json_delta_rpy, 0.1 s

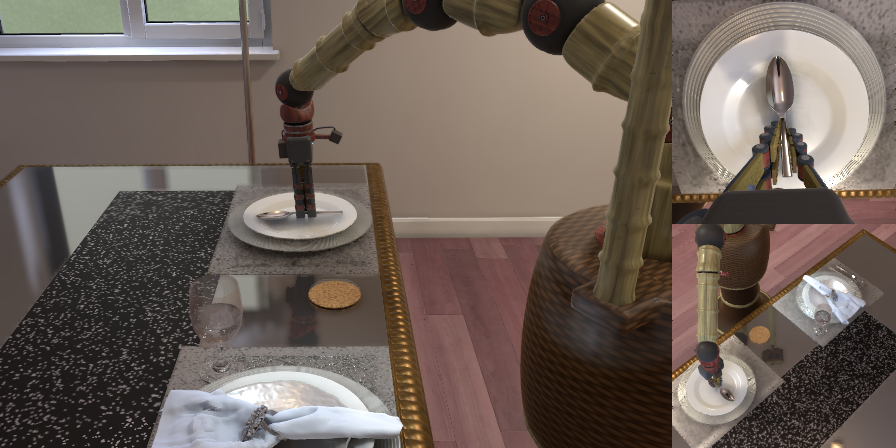R 793 155 45, -3 -5 -100, 85 -52 0, 12. Camera -440 857 667, 76 -49 -42, -54 -84 -1

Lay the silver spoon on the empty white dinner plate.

{"arm": {"position": {"x": -1.0, "y": -0.2, "z": -1.2}, "grip": 0.00}}
